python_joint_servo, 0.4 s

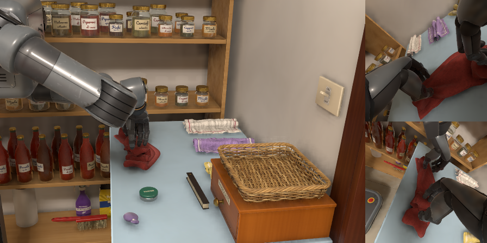R joints 58 31 -86 111 47 -57 24, 399 95 67, -5 -22 -97, 28 93 -22, 36, tips 17 21 123, 26 73 125, 6 74 125, -15 74 121. L joints -27 25 -22 126 -14 -64 47, 401 259 43, 2 0 -100, -96 -28 -2, 28, tips 17 -25 123, 26 -69 125, 6 -70 125, -15 -69 121. Torso joints 688. Base. Camera 341 -1144 630, 17 92 -36, 99 -16 4
right.servo_j([1.010, 0.546, -1.508, 1.929, 0.828, -0.995, 0.424])
right.gripper.move(0.036)
right.move_thumb(0.017, 0.021, 0.123)
right.move_index(0.026, 0.073, 0.125)
right.move_middle(0.006, 0.074, 0.125)
right.move_ring(-0.015, 0.074, 0.121)
left.servo_j([-0.467, 0.436, -0.386, 2.208, -0.244, -1.109, 0.813])
left.gripper.move(0.028)
left.move_thumb(0.017, -0.025, 0.123)
left.move_index(0.026, -0.069, 0.125)
left.move_middle(0.006, -0.070, 0.125)
left.move_ring(-0.015, -0.069, 0.121)
torso.move(0.688)
base.move(0.000, 0.000, 0.000)

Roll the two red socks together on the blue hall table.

right.servo_j([1.022, 0.499, -1.518, 1.879, 0.851, -1.016, 0.416])
right.move_thumb(0.017, 0.020, 0.123)
right.move_middle(0.006, 0.073, 0.125)
left.servo_j([-0.469, 0.425, -0.394, 2.156, -0.262, -1.061, 0.826])
left.gripper.move(0.024)
left.move_thumb(0.017, -0.026, 0.124)
left.move_index(0.025, -0.068, 0.125)
left.move_middle(0.006, -0.068, 0.125)
left.move_ring(-0.014, -0.068, 0.121)
